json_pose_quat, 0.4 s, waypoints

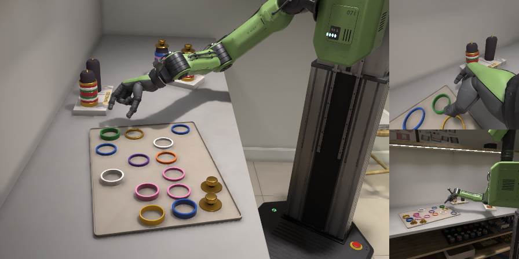R 541 -502 875, 68 -4 -74, -6 -100 0, 44, tips 15 7 125, 15 87 126, 6 44 74, -10 40 66. Base. Camera 1401 349 1450, -74 -49 -47, -57 82 5
{"arm": {"position": [0.541, -0.502, 0.875], "rotation": [0.009, 0.931, -0.026, 0.363], "gripper": 0.044, "thumb": [0.015, 0.007, 0.125], "index": [0.015, 0.087, 0.126], "middle": [0.006, 0.044, 0.074], "ring": [-0.010, 0.040, 0.066]}, "base": [0.000, 0.000, 0.000]}

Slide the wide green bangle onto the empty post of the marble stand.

{"arm": {"position": [0.545, -0.496, 0.864], "rotation": [0.000, 0.931, -0.002, 0.364], "thumb": [0.014, 0.006, 0.125], "middle": [0.006, 0.044, 0.075]}}
